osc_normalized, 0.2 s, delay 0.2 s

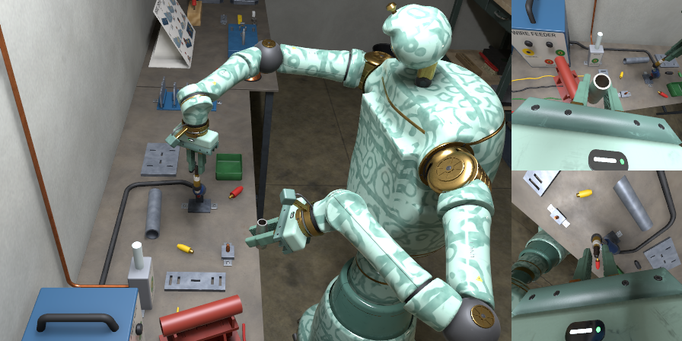R 569 -127 227, 0 0 -100, 83 -56 0, 19. L 473 228 312, 76 -32 -57, -39 -92 0, 24. Base. Camera 634 945 1067, -17 -77 -62, -98 17 5

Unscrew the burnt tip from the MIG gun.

[-0.002, 0.002, 0.000, 0.001, 0.004, -0.638, 0.65, 0.000, 0.000, 0.000, 0.000, 0.000, 0.000, 0.74, 0.000, 0.000, 0.000]
